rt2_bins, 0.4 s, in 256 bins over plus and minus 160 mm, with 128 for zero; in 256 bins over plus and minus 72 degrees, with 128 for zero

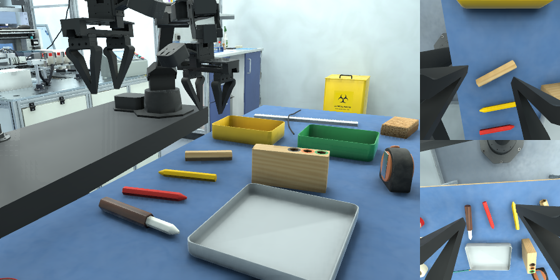R 324 -142 1033, 5 -4 -100, -10 99 -4, 66. L 420 67 958, 2 5 -100, 93 -36 0, 57. Camera 731 -636 1123, -39 87 -30, 92 40 -2

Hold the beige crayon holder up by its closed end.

0 128 128 128 128 128 128 0 148 120 109 128 131 67 35
